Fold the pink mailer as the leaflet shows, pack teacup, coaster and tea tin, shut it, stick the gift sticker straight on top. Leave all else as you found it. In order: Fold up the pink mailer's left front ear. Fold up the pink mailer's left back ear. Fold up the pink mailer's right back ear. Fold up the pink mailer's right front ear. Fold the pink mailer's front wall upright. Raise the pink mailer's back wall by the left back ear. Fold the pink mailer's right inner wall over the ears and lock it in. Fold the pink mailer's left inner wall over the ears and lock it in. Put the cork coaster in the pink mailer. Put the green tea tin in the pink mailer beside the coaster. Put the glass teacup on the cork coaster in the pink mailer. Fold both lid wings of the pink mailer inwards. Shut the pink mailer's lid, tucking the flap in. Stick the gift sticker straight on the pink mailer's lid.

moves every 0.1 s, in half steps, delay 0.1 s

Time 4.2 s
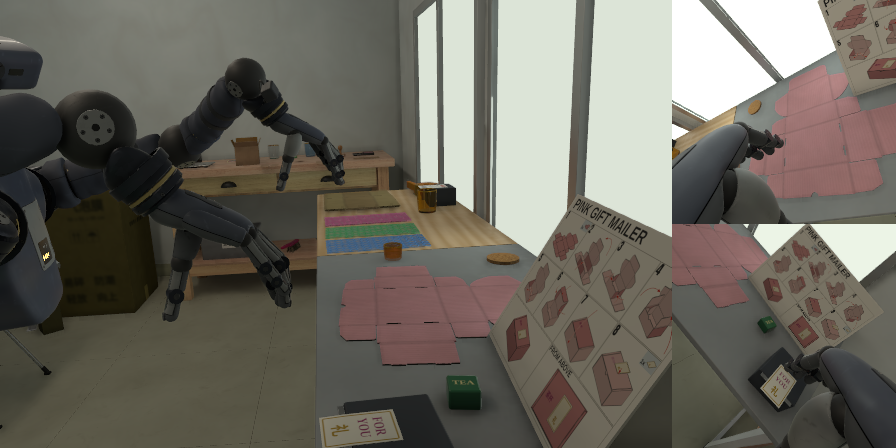C513 R466552385500600500594500534096t515488623i521606624m504606625r487607622l472604602e371506343 L485537497500600500406500466096t515512623i521394624m504394625r487393622l472396602e411519544

hold
R500496500 L500496500
R500486500e500486500 L500486500e500486500
R500474500e500472500 L499472502e499472502
R499462502e500464500 L499462502e500464500
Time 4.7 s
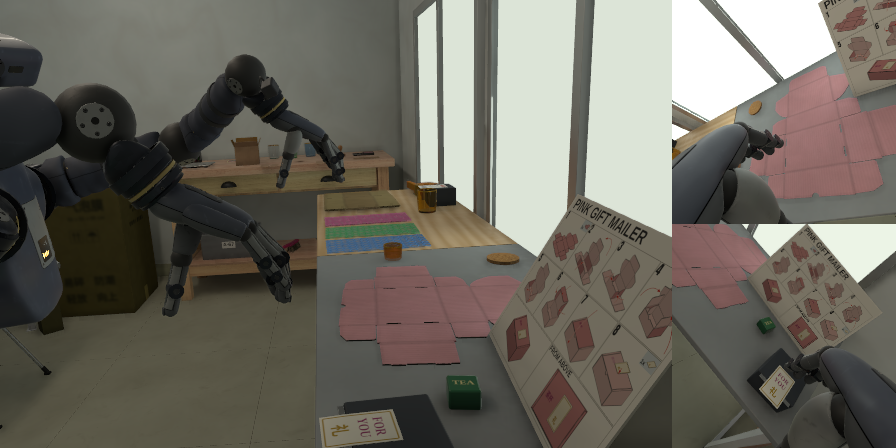C513 R466550385500600500594500534096t515488623i521606624m504606625r487607622l472604602e371505343 L486534497500600500406500466096t515512623i521394624m504394625r487393622l472396602e411518544

R499452502e500462500 L499452502e500458497
R500452500e500460500 L500452500e500456497
R500458500e500460500 L500460500e500460500
R499462502e500460500 L500462500e500462500
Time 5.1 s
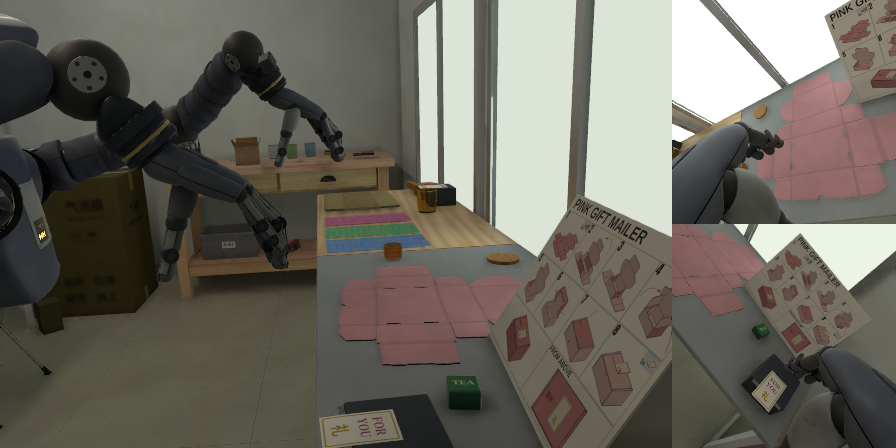C513 R466540385500600500594500534096t515488623i521606624m504606625r487607622l472604602e371496343 L485524497500600500406500466096t515512623i521394624m504394625r487393622l472396602e411509544

R499460502e500460500 L500462500e500460500
R500460500e500460500 L500460500e500460500
R500460500e500460500 L499460502e500460500
R500462500e500462500 L499462502e500462500
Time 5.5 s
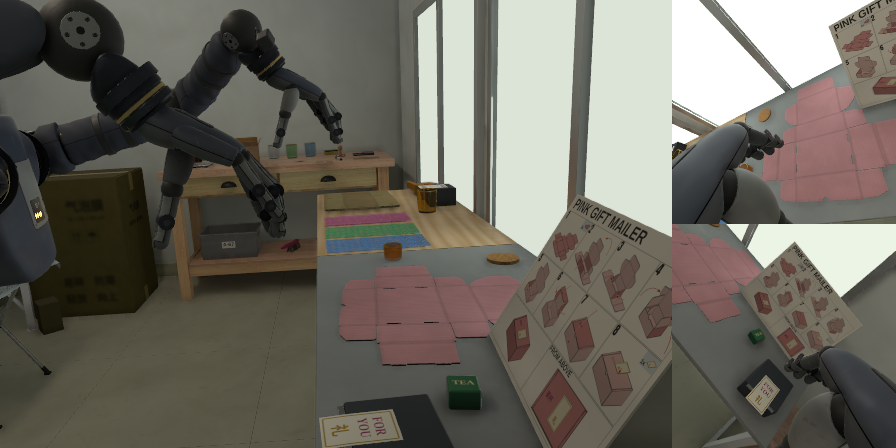C513 R466530385500600500594500534096t515488623i521606624m504606625r487607622l472604602e371485343 L485514497500600500406500466096t515512623i521394624m504394625r487393622l472396602e411498544

R500462500e500464500 L500462500e500462500
R500464500e500464500 L500464500e500464500
R499464502e500464500 L500464500e500464500
R499464502e500462500 L500464500e500464500
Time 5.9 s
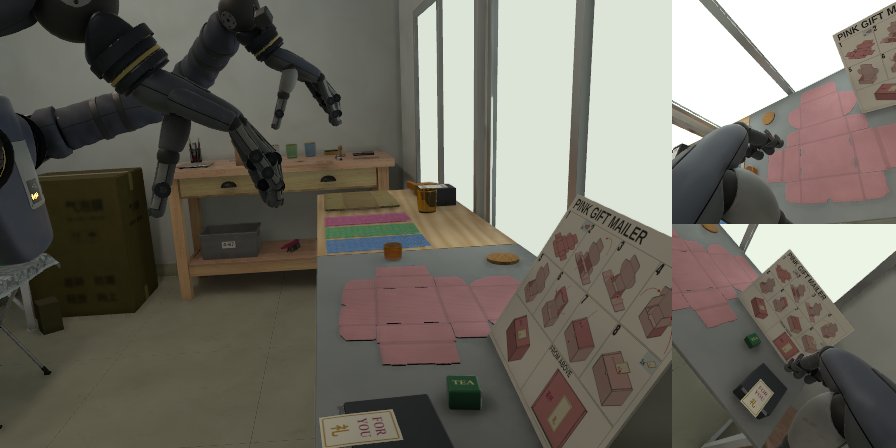C513 R466523385500600500594500534096t515488623i521606624m504606625r487607622l472604602e371479343 L485507497500600500406500466096t515512623i521394624m504394625r487393622l472396602e411492543

R500464500e500462500 L499464502e502464501
R500470500e500462500 L499472502e502468504
R500482500e500472500 L500482500e502476504
hold
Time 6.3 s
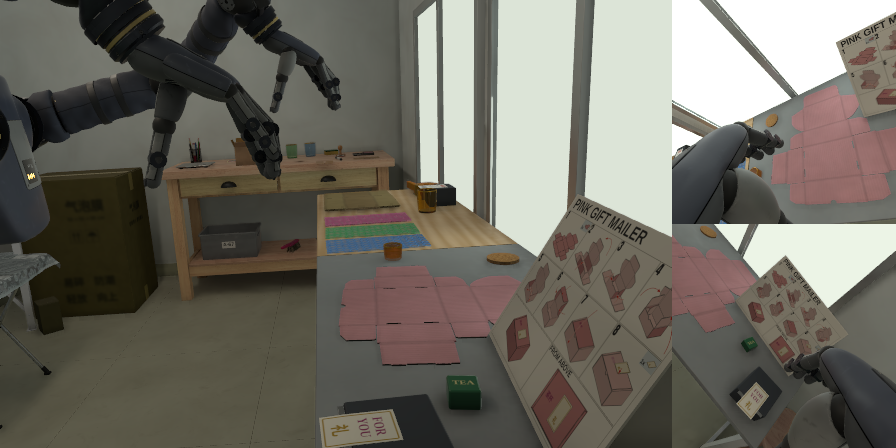C513 R466516385500600500594500534096t515488623i521606624m504606625r487607622l472604602e371470343 L485500497500600500406500466096t515512623i521394624m504394625r487393622l472396602e411484544

hold
R500498500
hold
hold
B501500502
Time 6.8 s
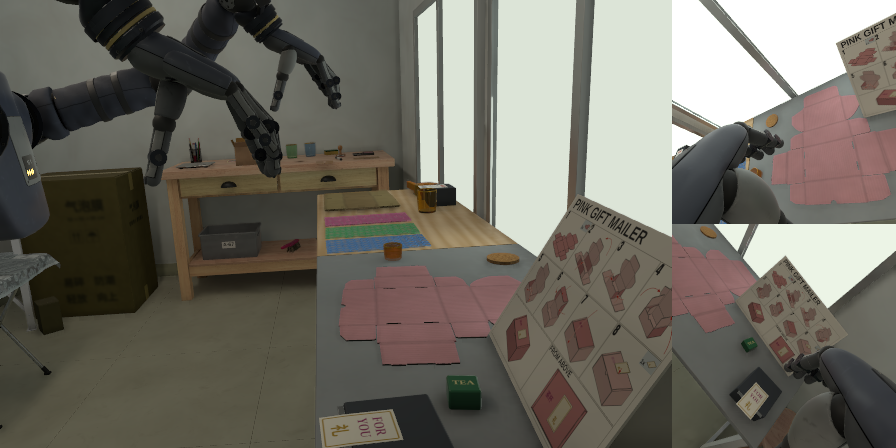C513 R466516385500600500594500534096t515488623i521606624m504606625r487607622l472604602e371469343 L486500497500600500406500466096t515512623i521394624m504394625r487393622l472396602e411483544

B506500508
B513500519
B520501530
R508502509 L508504509 B528501541
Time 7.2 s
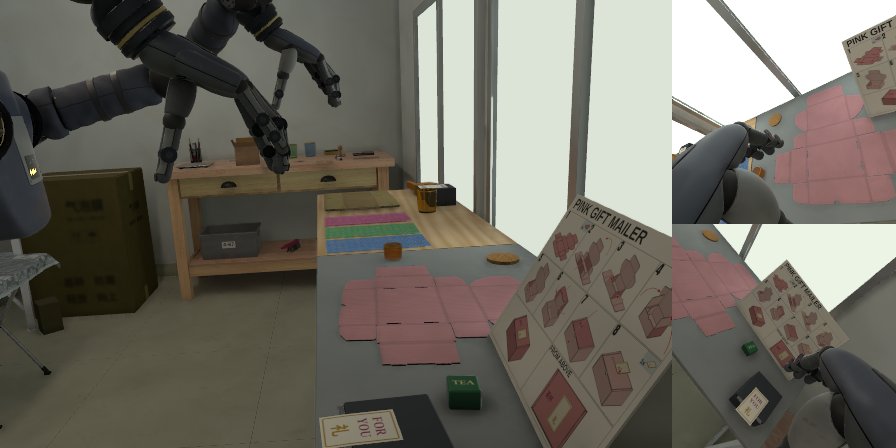C513 R470515389500600500593499537096t515488623i521606624m504606625r487607622l472604602e377469344 L486499501500600500407500464096t515512623i521394624m504394625r487393622l472396602e412483547

L504504511 B535501549
R505500507 B540502557
B544503565
B548503569
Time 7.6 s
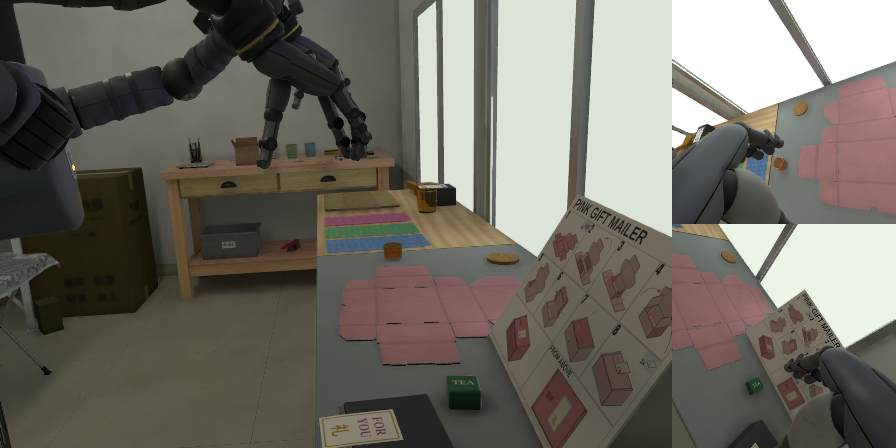C513 R494516417500600500587500550096t515488623i521606624m504606625r487607622l472604602e408469358 L493500530500600500413500450096t515512623i521394624m504394625r487393622l472396602e412483564

R499498504 B551503571
L499500504 B552504575
L499500504 B553504578
B553504575
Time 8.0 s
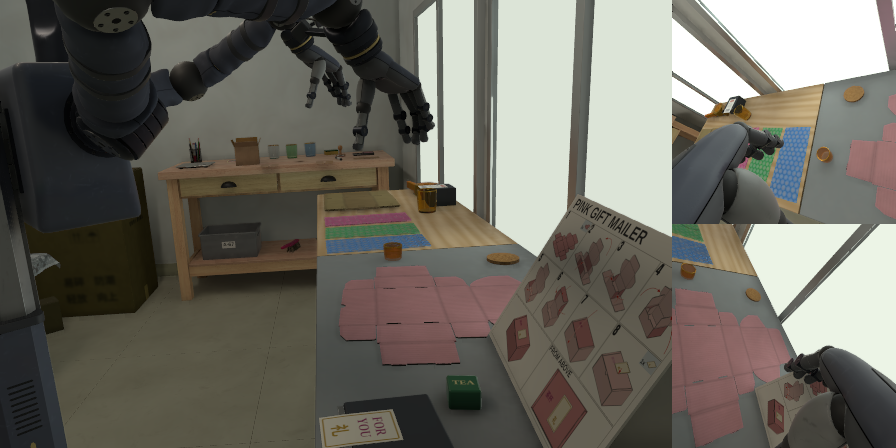C513 R521516463500600500573500568096t515488623i521606624m504606625r487607622l472604602e451469387 L495500574500600500427500432096t515512623i521394624m504394625r487393622l472396602e408483588

B551504572
B548504569
B544503562
B539503554
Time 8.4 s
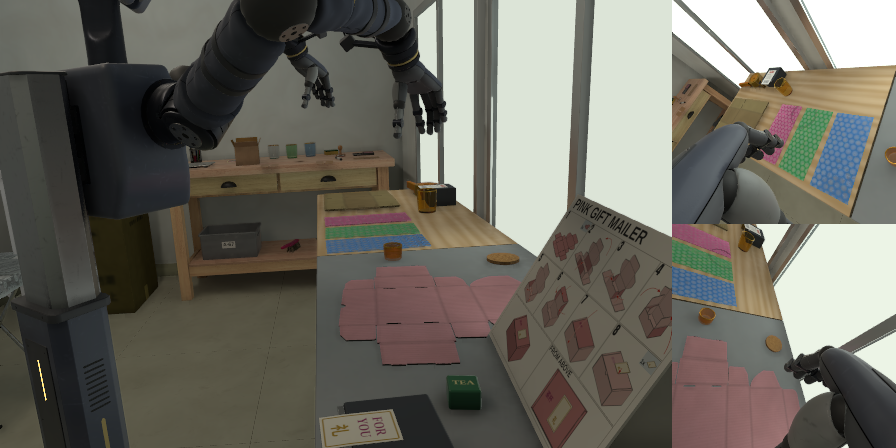C513 R537516517500600500555500583096t515488623i521606624m504606625r487607622l472604602e487469426 L486500618500600500445500417096t515512623i521394624m504394625r487393622l472396602e398483612

B534502548
B528502539
L500496494 B521501529
R498498493 B513501518
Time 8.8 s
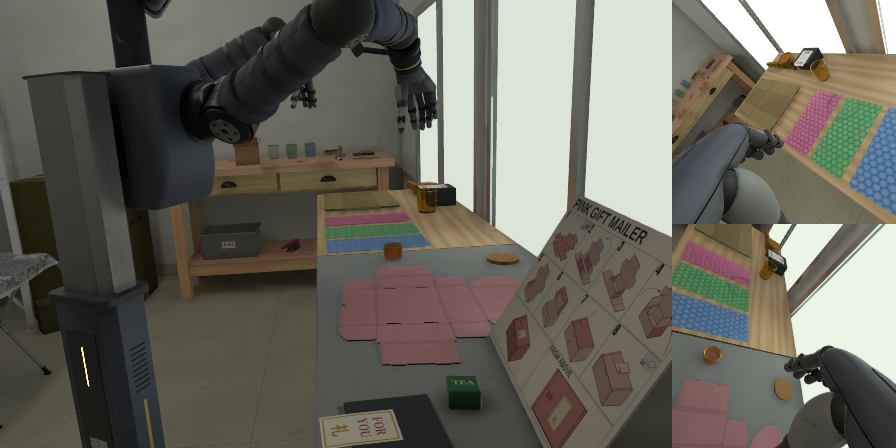C513 R541516554500600500542500591096t515488623i521606624m504606625r487607622l472604602e505469456 L475500646500600500458500409096t515512623i521394624m504394625r487393622l472396602e389483626

B506501508
R499498489 L501496490 B501501500
B500501492
B500501483
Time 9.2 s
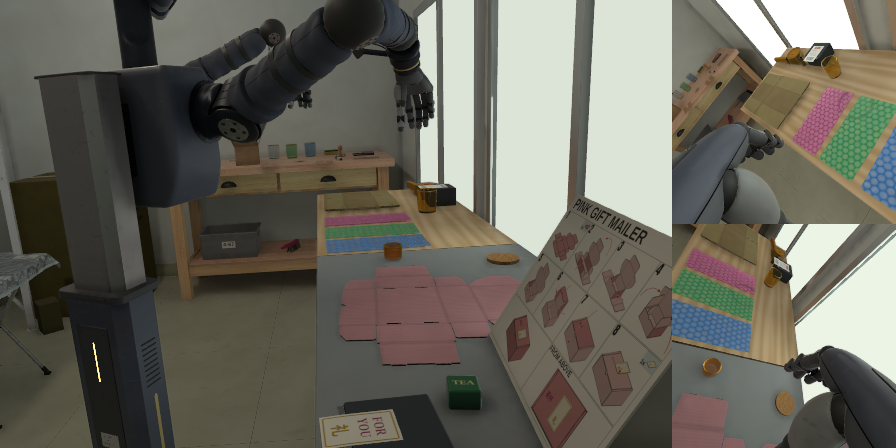C513 R541516560500600500539500592096t515488623i521606624m504606625r487607622l472604602e508469462 L473500651500600500460500408096t515512623i521394624m504394625r487393622l472396602e388483629

B500501473
L502502501 B500501464
R503500497 L503500497 B500501456
B500501449
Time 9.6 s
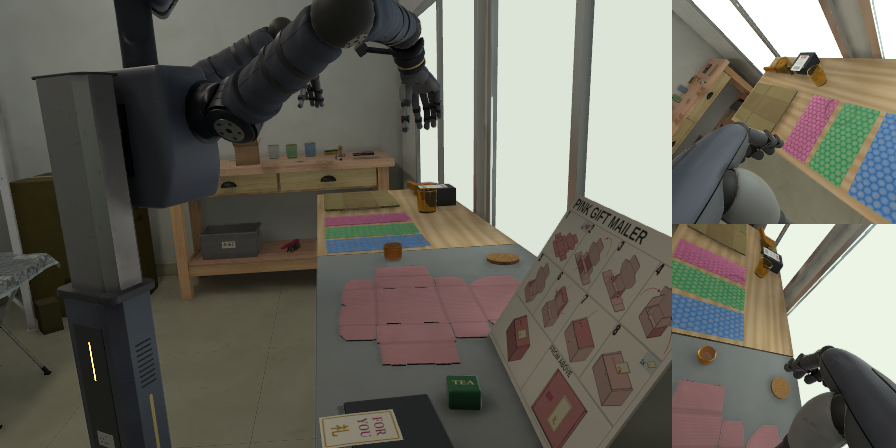C513 R544516549500600500547500589096t515488623i521606624m504606625r487607622l472604602e503469453 L483500645500600500453500412096t515512623i521394624m504394625r487393622l472396602e397483629

B500501443
B500501437
R498500499 L500500500 B500501432
B500501428
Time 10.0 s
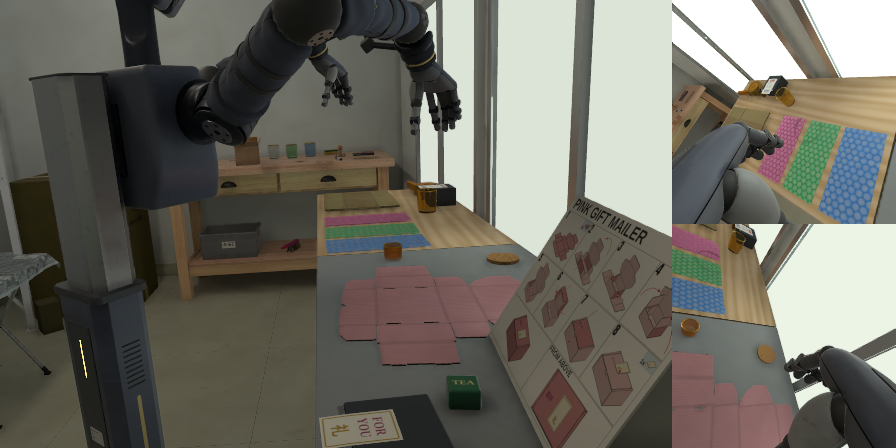C513 R547516521500600500561500579096t515488623i521606624m504606625r487607622l472604602e489469435 L503500626500600500439500421096t515512623i521394624m504394625r487393622l472396602e416483627

L500498497 B501501424
R498498499 B501501421
B501501420
B501501420
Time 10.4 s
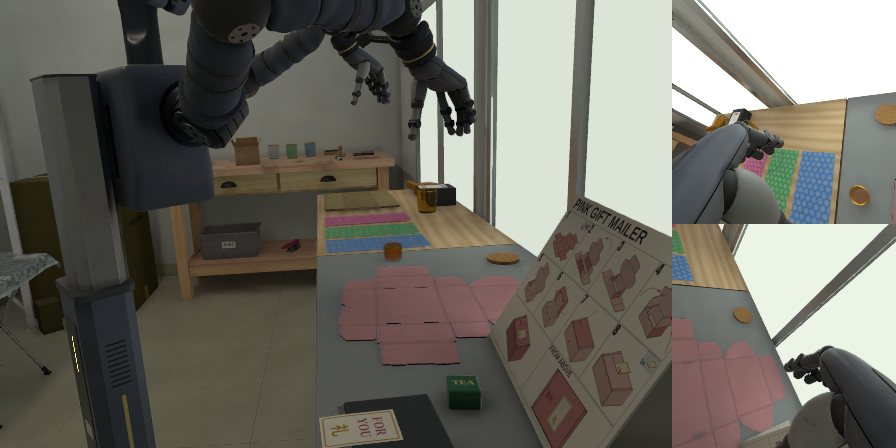C513 R543516486500600500578500563096t515488623i521606624m504606625r487607622l472604602e466469415 L525500598500600500422500437096t515512623i521394624m504394625r487393622l472396602e440483618

B501501420
B500501421
B500501424
B501501429
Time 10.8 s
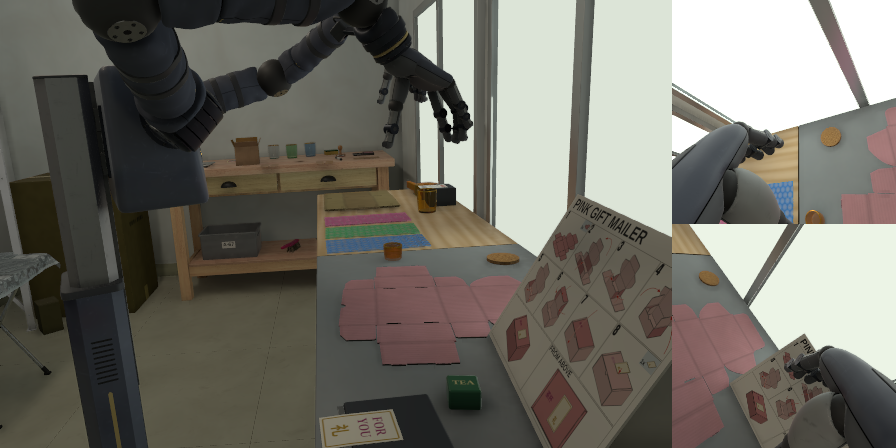C513 R529516450500600500591500541096t515488623i521606624m504606625r487607622l472604602e438469400 L540500563500600500409500459096t515512623i521394624m504394625r487393622l472396602e463483604

B502501433
B501501437
B501501442
B501501449
